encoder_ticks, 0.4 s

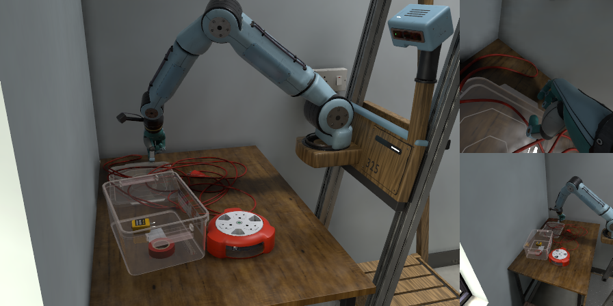R joints 1 45 -28 105 -11 26 80, 768 -334 767, 0 20 -98, -2 -98 -20, 23, tips 16 20 106, 17 73 107, 6 44 75, -10 40 66, -21 39 60. Torso joints 530. Camera 841 1134 1367, -22 -90 -37, -97 24 0
2056,2558,1726,3242,1924,2338,2963,23,16,20,106,17,73,107,6,44,75,-10,40,66,-21,39,60,530

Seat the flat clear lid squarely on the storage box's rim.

2058,2569,1727,3240,1926,2329,2965,23,16,20,106,17,73,107,7,44,74,-10,40,66,-21,39,60,530
